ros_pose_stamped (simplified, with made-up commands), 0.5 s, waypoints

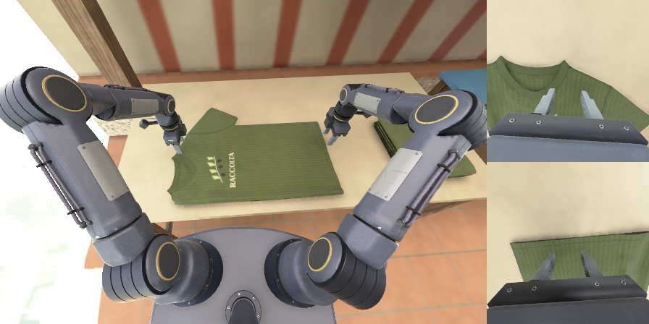R 562 -356 79, 1 1 -100, -100 -6 -1, 50. L 516 265 79, 1 0 -100, 100 7 1, 50. Base. Camera 42 0 731, 52 0 -86, 1 -100 0
right_pose: {position: {x: 0.5623, y: -0.3560, z: 0.0787}, orientation: {x: -0.730, y: 0.684, z: -0.001, w: 0.007}}
right_gripper: {position: 0.0504}
left_pose: {position: {x: 0.5161, y: 0.2646, z: 0.0787}, orientation: {x: 0.682, y: 0.731, z: 0.006, w: 0.004}}
left_gripper: {position: 0.0504}
base: {forward: 0.0000, left: 0.0000, turn_left: 0.000}

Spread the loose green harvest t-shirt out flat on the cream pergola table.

right_pose: {position: {x: 0.6056, y: -0.3527, z: 0.0474}, orientation: {x: -0.733, y: 0.681, z: -0.004, w: 0.004}}
left_pose: {position: {x: 0.5590, y: 0.2676, z: 0.0474}, orientation: {x: 0.682, y: 0.731, z: 0.005, w: 0.002}}
